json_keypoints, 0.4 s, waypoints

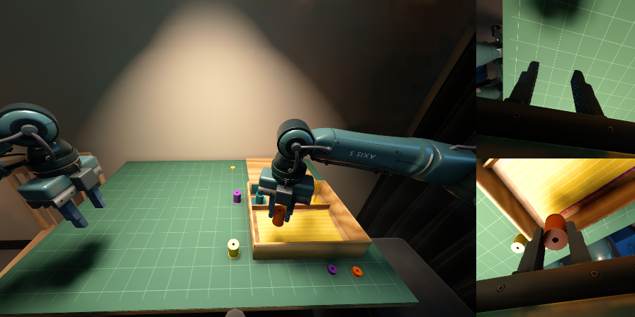R 391 -110 931, 0 0 -100, -34 -94 0, 29. L 373 335 966, -1 0 -100, 100 1 -1, 44. Base. Head -1 31. Camera 119 -1 1260, 86 -1 -52, -2 -100 0
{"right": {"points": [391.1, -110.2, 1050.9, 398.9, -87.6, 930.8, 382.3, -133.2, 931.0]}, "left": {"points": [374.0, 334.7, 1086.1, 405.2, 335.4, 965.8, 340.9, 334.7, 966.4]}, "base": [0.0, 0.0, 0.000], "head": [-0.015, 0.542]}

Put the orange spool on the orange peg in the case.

{"right": {"points": [547.2, -158.1, 1032.1, 555.8, -138.1, 912.0, 537.7, -177.8, 912.1]}, "left": {"points": [374.1, 334.7, 1086.0, 405.2, 335.4, 965.7, 340.9, 334.7, 966.3]}, "base": [0.1, 0.2, 0.000]}
